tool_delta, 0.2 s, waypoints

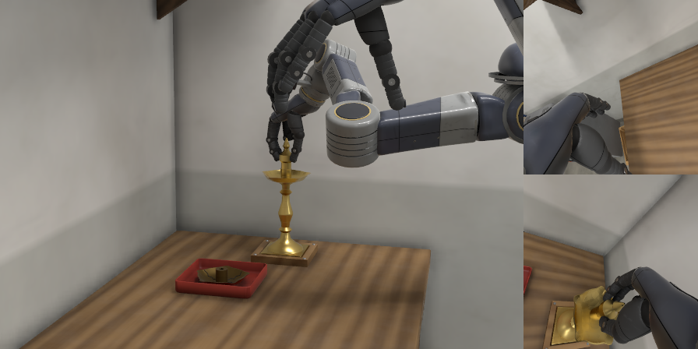R 54 300 1670, 0 100 -1, -75 1 67, 22, tips 14 29 124, 23 65 125, 5 67 125, -10 40 62, -21 40 56. L 77 84 784, 0 100 0, 100 0 8, 96, tips 15 12 123, 21 -106 124, 4 -106 125, -13 -107 122, -28 -104 102. Base. Camera 528, 0 20 98, 100 -1 0

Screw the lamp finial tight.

R500499499499499551485t503521493i498489497m500489496r500500497l500500498 L500500499500500500500 B500500500
